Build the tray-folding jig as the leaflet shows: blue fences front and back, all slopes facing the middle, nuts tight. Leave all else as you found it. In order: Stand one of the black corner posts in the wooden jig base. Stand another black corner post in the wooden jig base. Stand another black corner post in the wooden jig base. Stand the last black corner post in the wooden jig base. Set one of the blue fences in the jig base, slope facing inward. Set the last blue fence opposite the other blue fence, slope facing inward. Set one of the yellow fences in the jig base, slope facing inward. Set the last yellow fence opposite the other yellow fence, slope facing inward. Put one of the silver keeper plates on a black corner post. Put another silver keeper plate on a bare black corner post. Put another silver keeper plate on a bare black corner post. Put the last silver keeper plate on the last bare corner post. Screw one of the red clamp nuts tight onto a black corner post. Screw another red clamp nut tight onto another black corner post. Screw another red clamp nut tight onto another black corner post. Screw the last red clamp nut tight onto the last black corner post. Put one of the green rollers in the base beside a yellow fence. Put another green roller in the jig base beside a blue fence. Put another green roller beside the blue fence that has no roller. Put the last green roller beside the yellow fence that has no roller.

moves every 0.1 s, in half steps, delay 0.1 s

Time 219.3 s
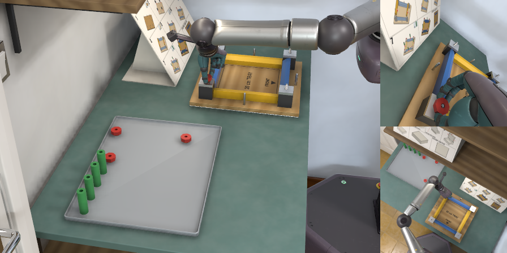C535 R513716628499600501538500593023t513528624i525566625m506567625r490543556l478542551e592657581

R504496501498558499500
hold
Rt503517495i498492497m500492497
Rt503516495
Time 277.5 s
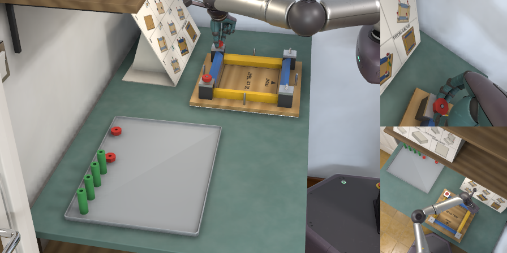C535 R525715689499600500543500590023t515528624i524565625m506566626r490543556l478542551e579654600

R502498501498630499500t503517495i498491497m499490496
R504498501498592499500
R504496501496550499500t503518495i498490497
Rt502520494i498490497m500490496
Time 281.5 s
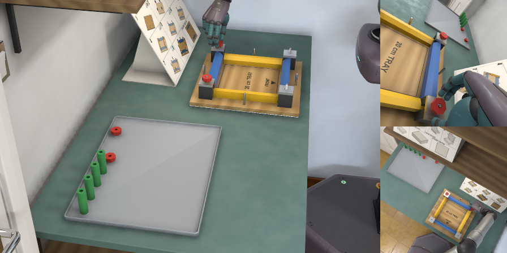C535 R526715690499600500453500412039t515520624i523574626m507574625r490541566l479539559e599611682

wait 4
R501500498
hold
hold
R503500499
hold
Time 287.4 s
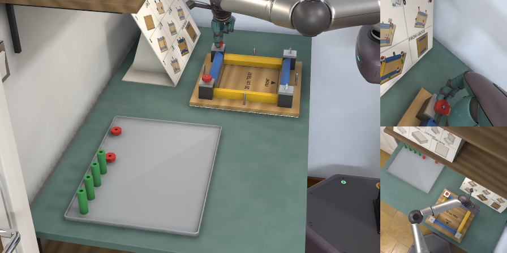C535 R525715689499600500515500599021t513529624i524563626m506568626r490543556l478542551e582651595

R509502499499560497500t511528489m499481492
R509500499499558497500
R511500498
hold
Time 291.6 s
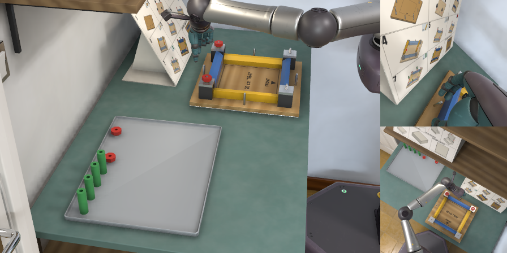C535 R505708648500600500506500600041t514519624i524574625m507575625r490541566l478539560e582651576

B500560500
B500564500
B501566500
B501566500
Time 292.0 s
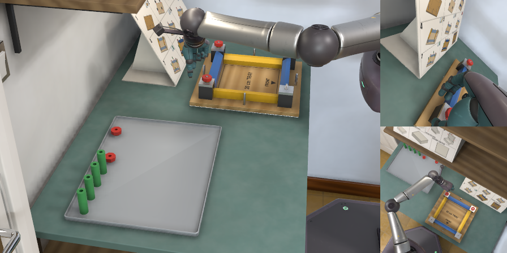C535 R500708621500600500506500600041t514519624i524574625m507575625r490541566l478539560e578651551

B501566500
B501564500
B501560500
B500554501
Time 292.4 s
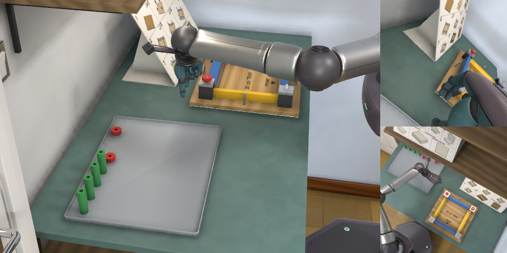C535 R495708593500600500506500600041t514519624i524574625m507575625r490541566l478539560e572651523

B500548501
B500541500
B501532500
B501523500
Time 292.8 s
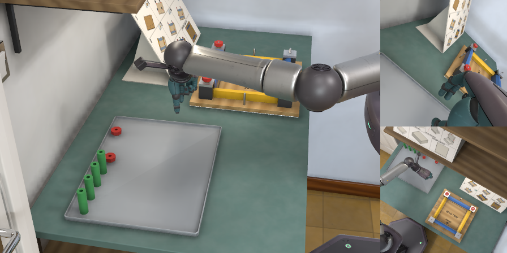C535 R491708573500600500506500600041t514519624i524574625m507575625r490541566l478539560e569651501

B500514500
hold
hold
hold
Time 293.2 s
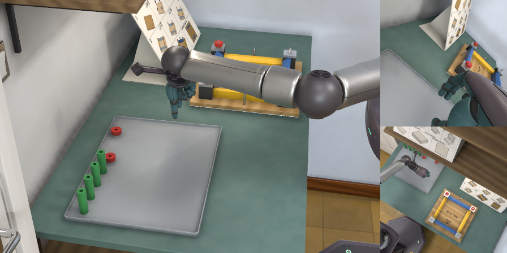C535 R490708568500600500506500600041t514519624i524574625m507575625r490541566l478539560e567651495

hold
hold
R484504492500486500500m500499500
R465512486500472500500t501507499i500497499m500496499r500500499l501500499
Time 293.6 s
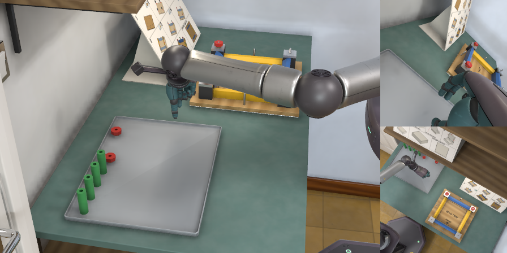C535 R490708569500600500506500600041t514519624i524574625m507575625r490541566l478539560e567651495

R448518478500460500500t501502500i500498500m500498500r500499500l501500500
R441518473500456500500t501508499i500496500m500496499r500500499l500500499
R440518471499454502500t500498501i500502501m500500501r500500501l500500501
R438518470499454502500t500506499i500498499m500496499r500500499l500500499
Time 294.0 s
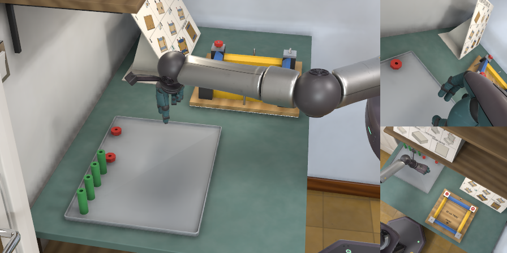C535 R481711565501600500483500599032t515524623i524571625m507571625r490540565l479539559e567651496

R440520471499454502500t499497501i500501500m500501500r500500501l500500501
R440520473499454502500m500501500e487506519
R440520473499454502500t500496501e486508521
R440518473500454500500
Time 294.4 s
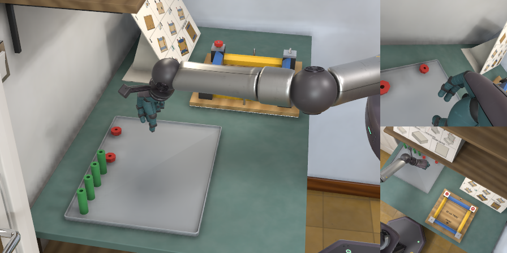C535 R471714559500600500457500590034t515523624i524572625m507572625r490540566l478539560e565650498

R440520471500454500500
R440520473499454502500
R440520473499454502500
R440518473499456502500
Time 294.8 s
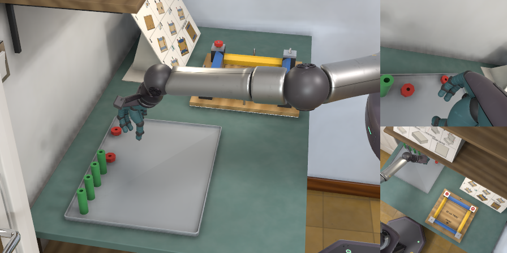C535 R460718554501600500435500576035t515522625i524572625m507572625r490541566l478539560e562651503

R440520473499454502500
R441524473499456502500
R450534479499462502500
R464540483499472502500
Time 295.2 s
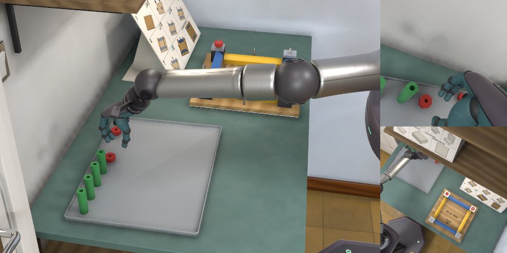C535 R449722550500600501417500556035t515522625i524572625m507572625r490541566l478539560e558653511

R480532491499482502500
R491516495
hold
R502500501
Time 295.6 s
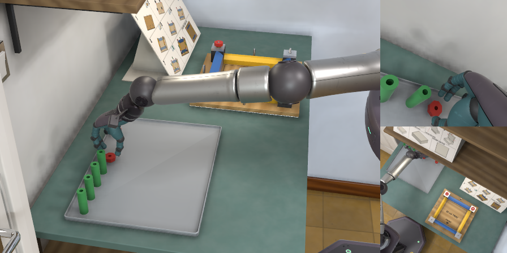C535 R445727548500600500412500547035t515522625i524572625m507572625r490541566l478539560e556656517

hold
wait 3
R504496506
hold
hold
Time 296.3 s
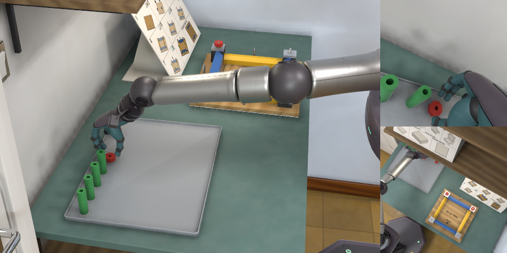C535 R445727548500600500412499547035t515522625i524572625m507572625r490541566l478539560e556657517

R503498503
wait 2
R502508501
R502518501499502497500
R502530501
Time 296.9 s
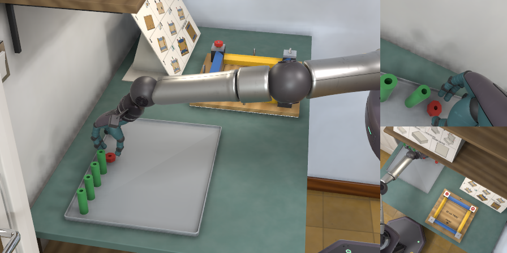C535 R445728548500600500412500547035t515522625i524572625m507572625r490541566l478539560e556656517

R502534501
R502526501
hold
hold
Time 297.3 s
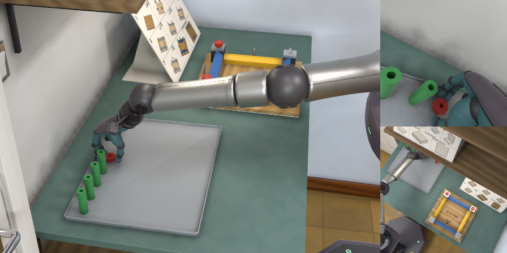C535 R445733548501600500412501548035t515522625i524572625m507572625r490541566l478539560e555660519

hold
Rt500506500i500496500m500495500
hold
R504498501t500506500i500496500m500495500
Rt500504500i500496500m500495500
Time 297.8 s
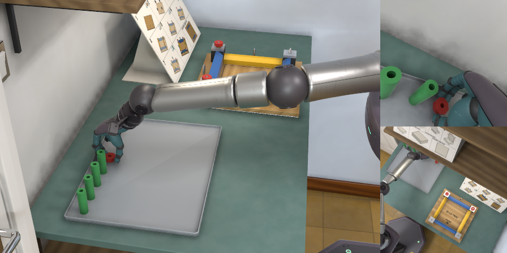C535 R445733548501600500412501548027t515526625i524569625m507568625r490541566l478539560e555661519

Rt500500499i500496500m499500500
Rt500507498i499498499m500497499
Rt502522493i499492497m499491496r500500498l501500498
Rt503531489i498488496m500486494r500500497
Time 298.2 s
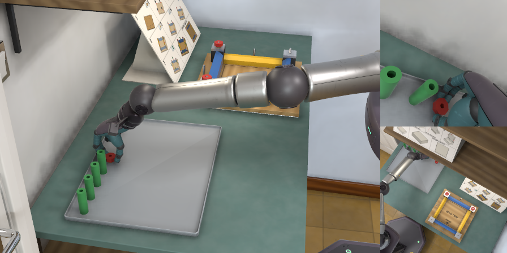C535 R445734548501600500412501548026t515527624i524567625m506567625r490541566l478539560e555660519

R502494501t502524492i499489497m499488495l501501497
R502470501i498488497r500500497l501500497e503494492
R504440501r500500497e503474491
R509404505499498502500m500489496l500500498
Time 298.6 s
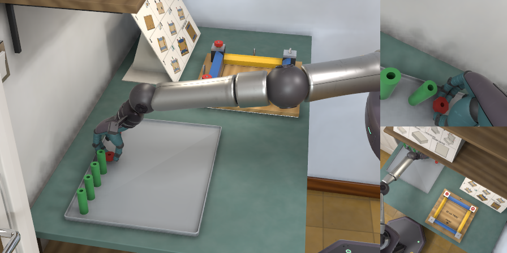C535 R445731548501600500412501548023t516529624i524568625m505566625r490540562l479539556e555660519

R515382512500496500500r500500497l500500498
R530376529500492500500
R549386547500486500500t501521493r500501497l500501498
R573420565500480500500e530388492
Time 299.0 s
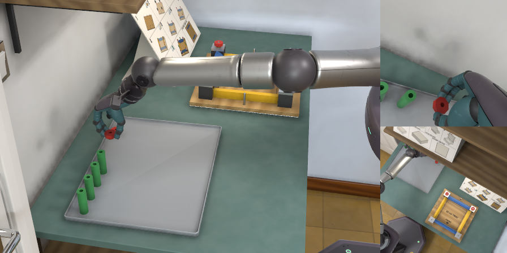C535 R447715550500600500411500546023t516529624i523568625m506566625r490540560l479539554e557648516

R592456583500476500500e531388509
R602484590500472500500r500501498l500501498e530392529
R607496594500470500500
R609498595501470498500
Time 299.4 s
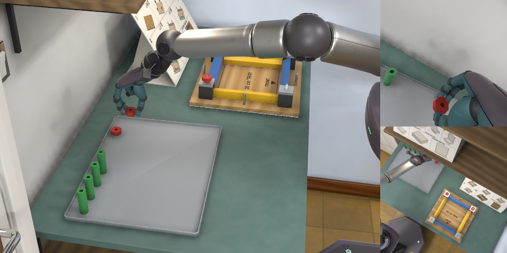C535 R463705564500600499405500532023t515529624i523568625m506566625r490542557l478541552e563628516

R609500595501470498500t501522493r499501499l500501499
R607498594503470499500e533418594
R607498594502470501500e532432596
R607498594500468500500t501523492e531444593
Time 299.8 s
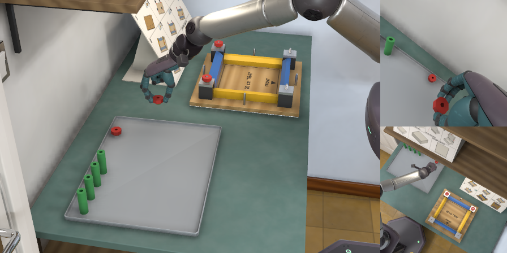C535 R480705580500600500401500516023t515529624i523567625m506566625r490542556l478542551e568611530

R607498594500468500500e529456593
R606498596500470500500e527468588
R607498594500470500500e526476583
R607498594500470500500e523486580
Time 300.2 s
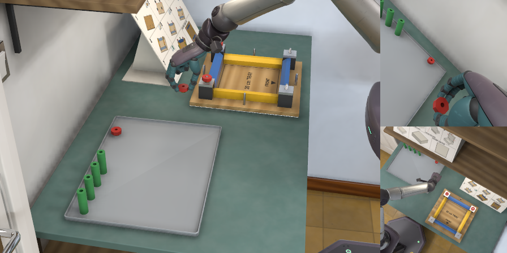C535 R498705596500600500400500498023t515529624i523567625m506566625r489543556l478542551e573603546

R605498594500470500500e521492579
R604498596500470500500e517498578
R606498596500470500500e517504578
R607498594500470500500e517510580
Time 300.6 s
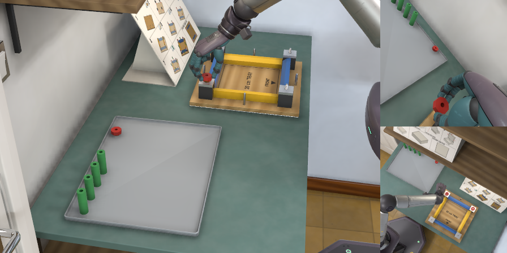C535 R516705612500600500402500481023t515529624i523567625m506566625r489543556l478542551e577600559

R607500594498470499500e517516580
R607498594498472499500e517520580
R607500594500472500500
R607500594500470500500
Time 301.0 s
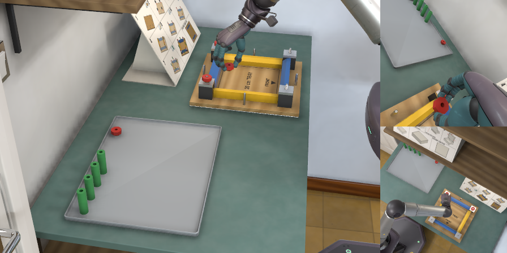C535 R531705626500600500406500466023t515529624i523567625m506566625r489543556l478542551e580602572

R605498594500470500500
R605498594501470498500
R605498594500472500500e528542584
R608500592500472500500e530548584
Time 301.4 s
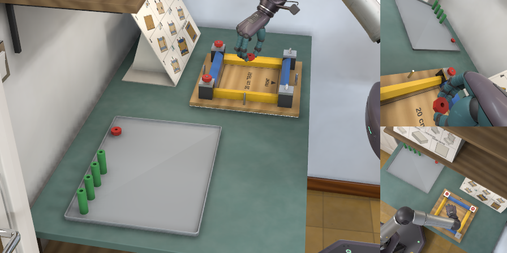C535 R551705645500600500415500448023t515529624i523567625m506566625r489543556l478542551e585607587

R608500592500472500500
R606500592500470500500
R606498592500470500500
R606500592500470500500
